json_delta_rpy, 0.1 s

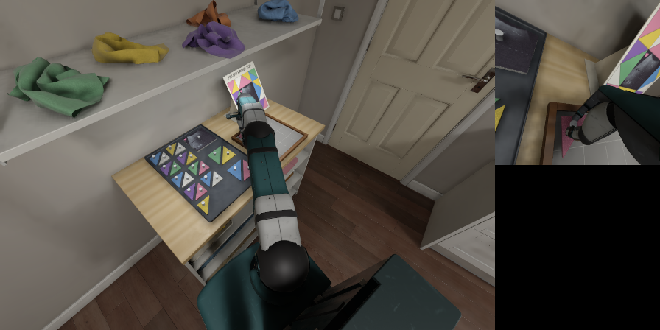R 723 -326 51, -24 7 -97, 89 -38 -25, 4, tips 15 33 124, 16 60 125, 6 44 71. Base. Camera 5 128 769, 54 -37 -76, -56 -83 0

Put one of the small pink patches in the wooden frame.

{"arm": {"position": {"x": -0.5, "y": -0.7, "z": -1.9}, "rotation": {"roll": 0.0, "pitch": -0.1, "yaw": -0.2}, "grip": 0.01}}
